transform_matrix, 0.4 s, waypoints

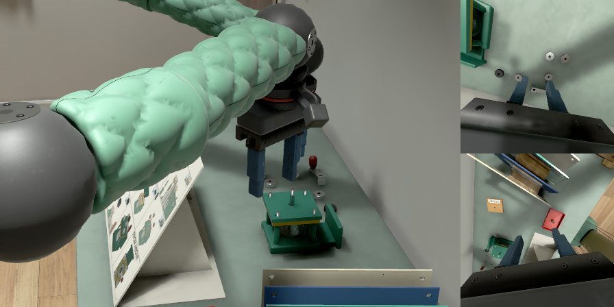R 789 -110 312, 0 0 -100, -77 -64 0, 58. L 909 392 105, 0 0 -100, -22 97 0, 37. Camera 647 -1041 845, 8 88 -46, 100 -7 2
right matrix: 0.643 -0.766 -0.003 0.789 -0.766 -0.643 0.001 -0.110 -0.003 0.002 -1.000 0.312; gripper: 0.058
left matrix: -0.975 -0.224 0.000 0.909 -0.224 0.975 -0.001 0.392 0.000 -0.001 -1.000 0.105; gripper: 0.037

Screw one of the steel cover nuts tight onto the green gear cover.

right matrix: 0.643 -0.766 -0.004 0.789 -0.766 -0.643 0.001 -0.110 -0.003 0.002 -1.000 0.312
left matrix: -0.966 -0.259 0.004 0.917 -0.259 0.966 -0.004 0.431 -0.003 -0.005 -1.000 0.081; gripper: 0.031
